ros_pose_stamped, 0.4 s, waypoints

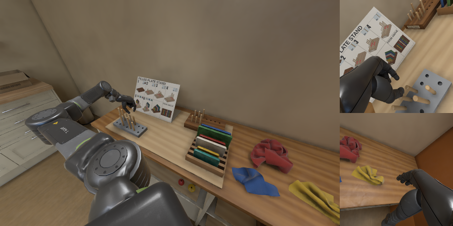R 501 -189 313, 0 0 -100, 100 0 0, 96, tips 15 -12 123, 21 106 124, 4 106 125, -13 107 122, -28 104 102. L 130 760 165, 6 0 -100, -99 -8 -6, 10, tips 15 -29 124, 16 -64 125, 7 -43 74, -10 -40 66, -21 -39 60. Base. Head 60 36. Camera 43 78 611, 40 70 -59, 86 -51 -2
right_pose: {position: {x: 0.5008, y: -0.1892, z: 0.3132}, orientation: {x: -0.707, y: -0.707, z: 0.001, w: 0.000}}
right_gripper: {position: 0.0960}
right_thumb: {thumb_x: 0.0149, thumb_y: -0.0120, thumb_z: 0.1231}
right_index: {index_x: 0.0211, index_y: 0.1056, index_z: 0.1242}
right_middle: {middle_x: 0.0039, middle_y: 0.1063, middle_z: 0.1253}
right_ring: {ring_x: -0.0125, ring_y: 0.1067, ring_z: 0.1216}
right_little: {little_x: -0.0281, little_y: 0.1044, little_z: 0.1022}
left_pose: {position: {x: 0.1298, y: 0.7596, z: 0.1653}, orientation: {x: -0.735, y: 0.678, z: -0.021, w: 0.021}}
left_gripper: {position: 0.0098}
left_thumb: {thumb_x: 0.0153, thumb_y: -0.0289, thumb_z: 0.1244}
left_index: {index_x: 0.0155, index_y: -0.0639, index_z: 0.1254}
left_middle: {middle_x: 0.0066, middle_y: -0.0433, middle_z: 0.0740}
left_ring: {ring_x: -0.0099, ring_y: -0.0404, ring_z: 0.0658}
left_little: {little_x: -0.0215, little_y: -0.0389, little_z: 0.0595}
base: {forward: 0.0000, left: 0.0000, turn_left: 0.000}
head: {pan: 1.041, tilt: 0.625}

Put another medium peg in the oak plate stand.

right_pose: {position: {x: 0.5009, y: -0.1890, z: 0.3131}, orientation: {x: -0.707, y: -0.707, z: 0.001, w: 0.000}}
left_pose: {position: {x: 0.1312, y: 0.7599, z: 0.1171}, orientation: {x: -0.735, y: 0.678, z: -0.021, w: 0.022}}
left_gripper: {position: 0.0097}
left_thumb: {thumb_x: 0.0152, thumb_y: -0.0304, thumb_z: 0.1244}
left_index: {index_x: 0.0155, index_y: -0.0623, index_z: 0.1254}
left_middle: {middle_x: 0.0065, middle_y: -0.0434, middle_z: 0.0741}
left_ring: {ring_x: -0.0099, ring_y: -0.0404, ring_z: 0.0660}
left_little: {little_x: -0.0209, little_y: -0.0389, little_z: 0.0589}
base: {forward: -0.0001, left: 0.0002, turn_left: 0.000}
